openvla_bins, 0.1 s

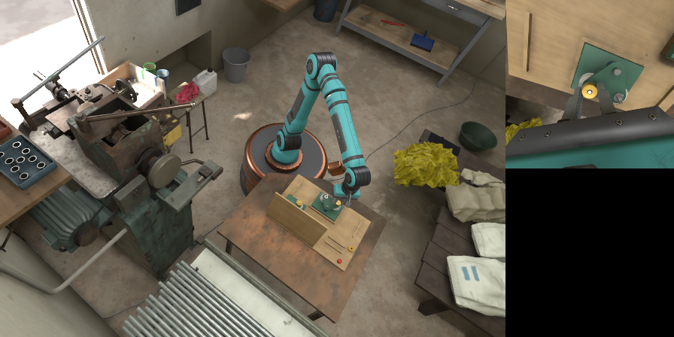R 403 158 1419, -12 56 82, -99 -11 -8, 27. Base. Camera 2077, 13 -56 -82

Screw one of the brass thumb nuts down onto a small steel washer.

128 128 128 123 152 162 0 128 128 128
